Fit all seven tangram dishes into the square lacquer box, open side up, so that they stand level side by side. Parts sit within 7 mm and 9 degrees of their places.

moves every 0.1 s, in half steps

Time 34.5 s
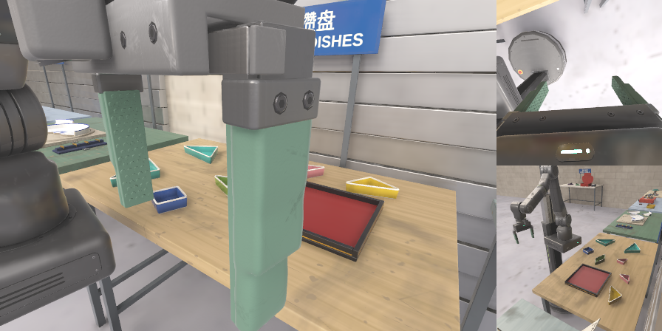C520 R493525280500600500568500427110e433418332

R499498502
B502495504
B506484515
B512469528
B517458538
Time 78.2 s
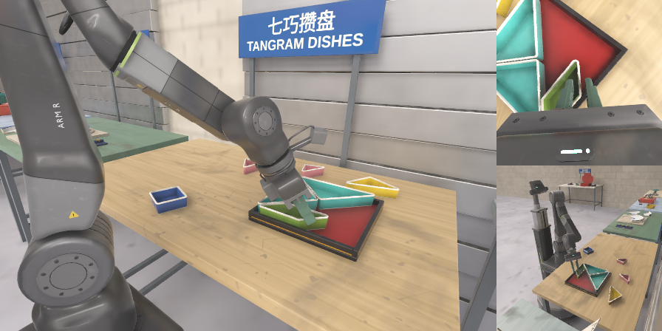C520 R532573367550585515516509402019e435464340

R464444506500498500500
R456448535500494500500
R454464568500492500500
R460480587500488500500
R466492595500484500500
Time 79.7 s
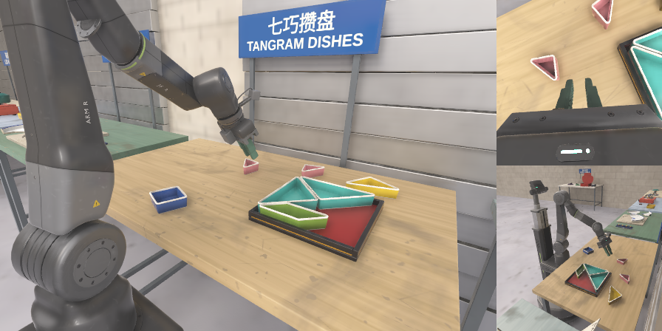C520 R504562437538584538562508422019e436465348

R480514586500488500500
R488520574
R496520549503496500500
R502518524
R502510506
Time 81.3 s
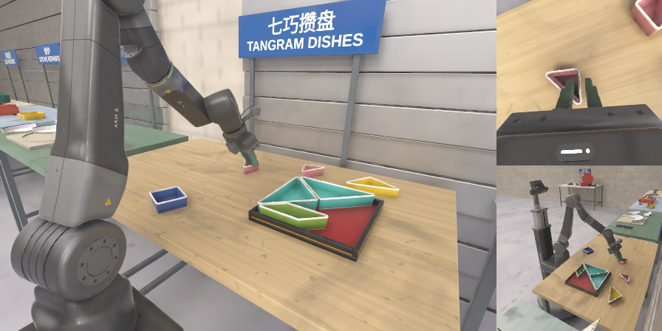C520 R505575455536584540565508425019e445471371

R509518508
R504510505
hold
R499500498
hold
R499498498500500500480
R499498498
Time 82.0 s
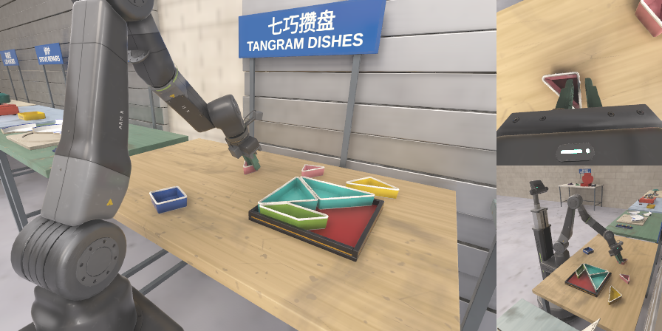C520 R507579457536584540565508425019e446472374

hold
hold
hold
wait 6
R500498497
hold
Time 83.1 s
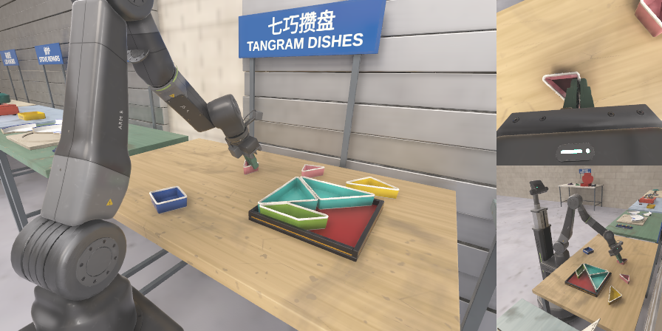C520 R507579457536584540565508425003e446472374

hold
hold
R499488498
R499474498
R500450497
R506434488
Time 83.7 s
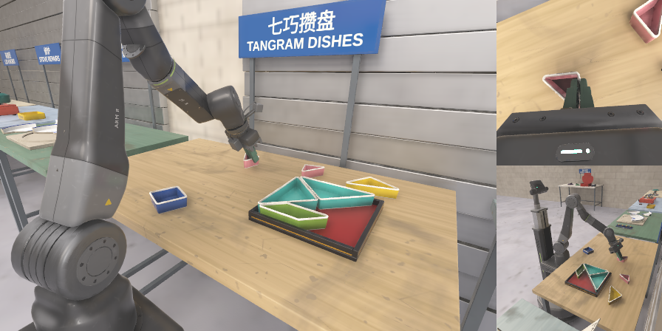C520 R507571456536584540565508425003e445470371

R517438461500494500500
R531452434500488500500
R540470419500480500500
R542488415500472500500
R540498419500468500500
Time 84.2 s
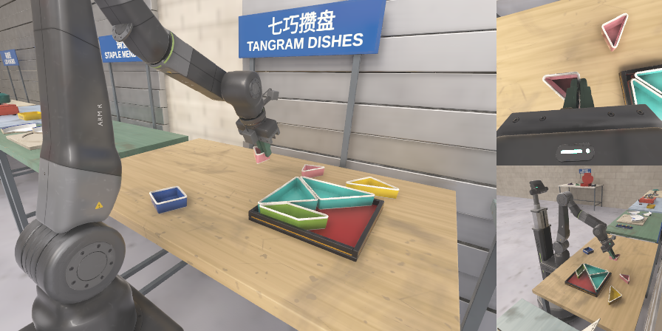C520 R517563437528584547578508438003e442466355

R536500427498466501500
R533498432497464500500
R531498436499464498500
R529498438500464500500
R531500439500464500500
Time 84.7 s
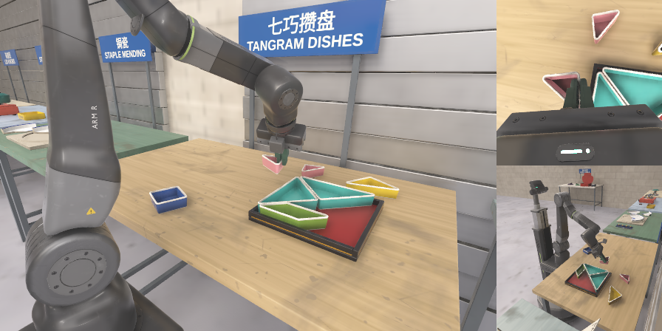C520 R526562419511584553594509467003e447466350

R531500439500464500500
R531500436500464500500
R533498432500464500500
R535498428500466500500
R537502421499468498500
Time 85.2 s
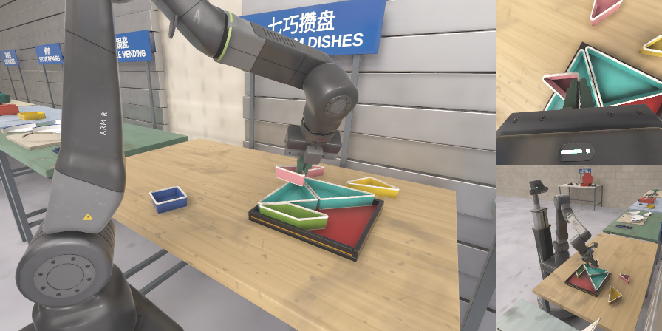C520 R535562400492584554600509500003e458468350

R539504417499470498500
R536508424500478500500
R531512436500488500500
R519516459499494498500
R508516478
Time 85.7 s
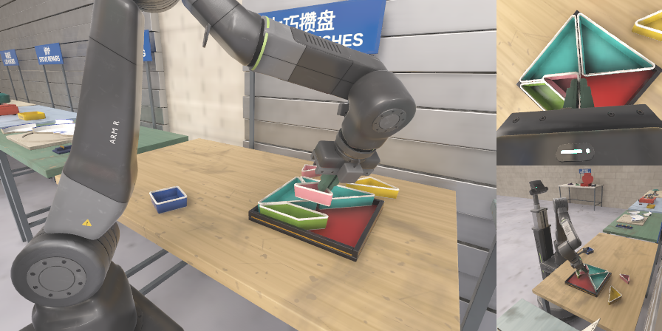C520 R544566383485584552598508515003e470472347

R501510492
R499502498
hold
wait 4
R497498503
hold
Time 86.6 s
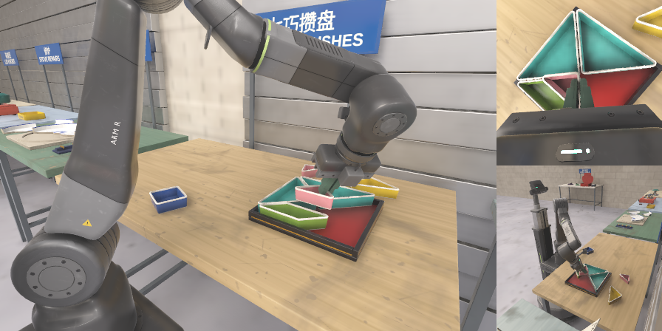C520 R544567383485584552599508515003e470472347

hold
hold
R496504498501500502500
R495514497
R496522498
R497524500
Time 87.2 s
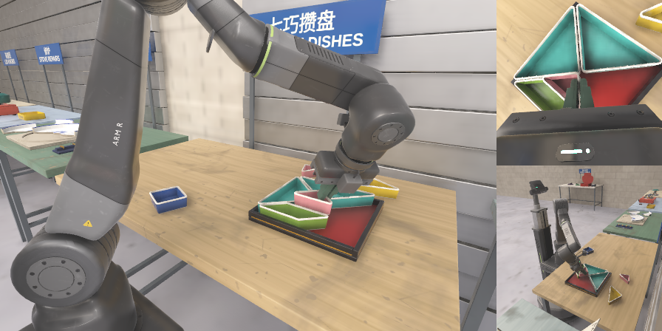C520 R543571382485584552598509515003e472473347

R497524500
R497522500
R497518500498500501500
R497514500
R498508501
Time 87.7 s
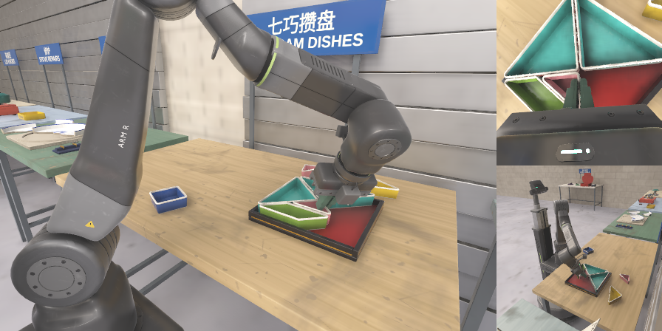C520 R543576382484584552598510515003e475474348

hold
hold
hold
R499498498502500499517
hold
R497498500
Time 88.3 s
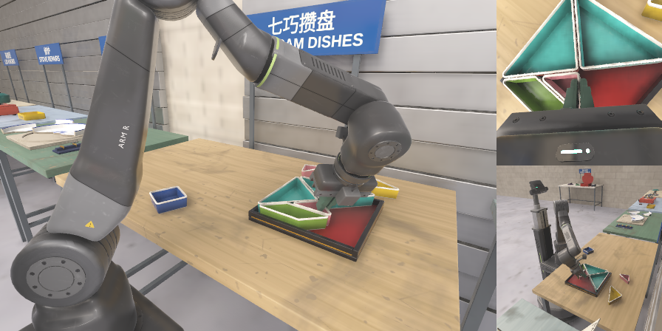C520 R543576382484584552598509515007e475474348

hold
hold
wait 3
R501488494
R501474486
R496452473
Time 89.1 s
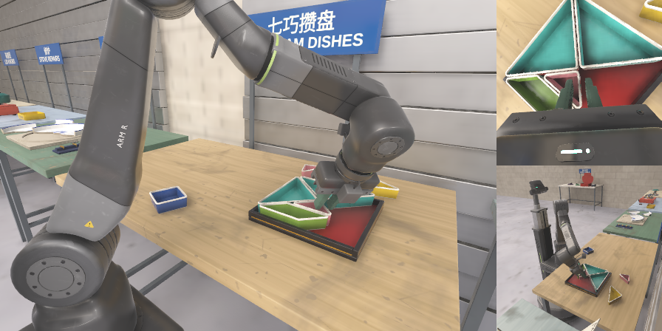C520 R544574381484584552598509515020e474474347

R485436469500498500500
R449444485500494500500
R414462505497490500500
R395480520497488500500
R393494527500484500500
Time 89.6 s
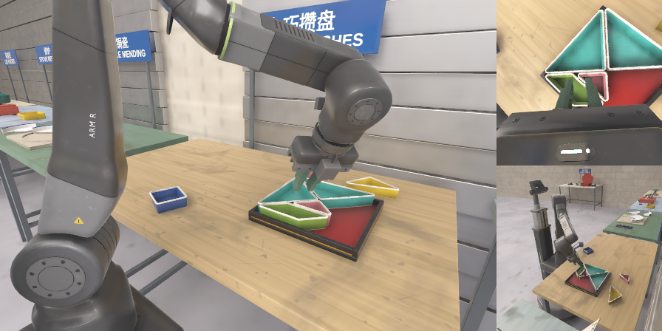C520 R527562379481585550597509521020e456467344

R395500529500482500500
R395500529500480500500
R395498529500478500500
R396498530499478498500
R394498532499480498500
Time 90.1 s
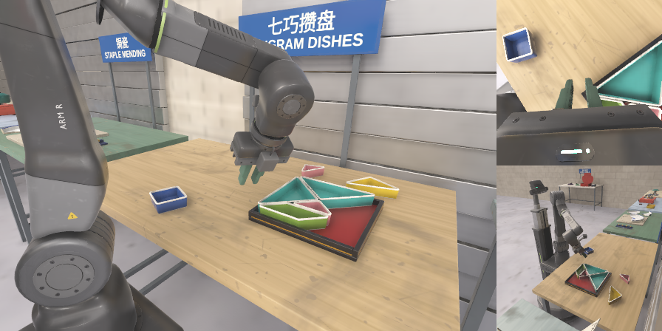C520 R498562387473585545592508540020e436464340

R396500530498482501500
R396500530498484501500
R399502531500486500500
R409510530500490500500
R421520530501494502500
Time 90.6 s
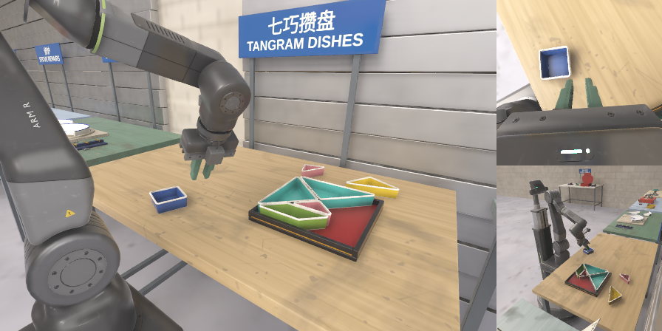C520 R470563395468586540585508552020e421465329

R448522524501496502500
R474518516
R491510508
hold
hold
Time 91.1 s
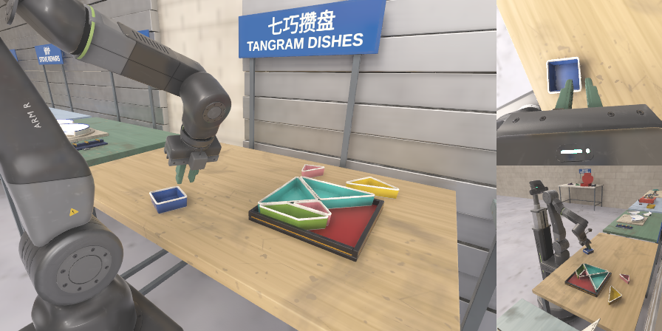C520 R462567399467585540584508553020e422465327

R501500502
hold
R501502502
R503502500
hold
